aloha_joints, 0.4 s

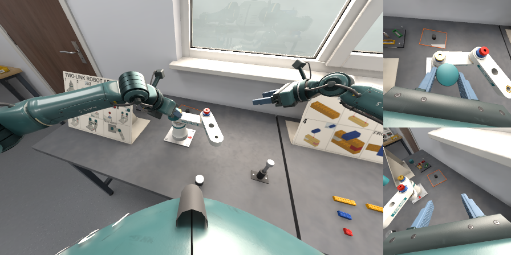R joints 74 69 -74 97 -77 40 -24, 578 -281 248, 60 54 -59, 67 -74 1, 68. L joints 80 41 -80 113 -121 67 43, 520 73 220, 52 -33 -79, -53 -85 0, 50. Torso joints 399. Base. Head 0 45. Camera 111 0 549, 71 0 -71, 0 -100 0
[1.389, 0.710, -1.389, 1.965, -2.110, 1.169, 0.744, 0.45, 1.287, 1.201, -1.287, 1.689, -1.345, 0.701, -0.412, 0.61, 0.399, 0.000, 0.000, 0.000, 0.001, 0.787]

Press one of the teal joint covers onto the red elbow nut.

[1.444, 0.493, -1.381, 1.850, -2.040, 1.183, 0.669, 0.36, 1.287, 1.202, -1.286, 1.689, -1.344, 0.700, -0.413, 0.61, 0.398, 0.000, 0.000, 0.000, 0.001, 0.787]
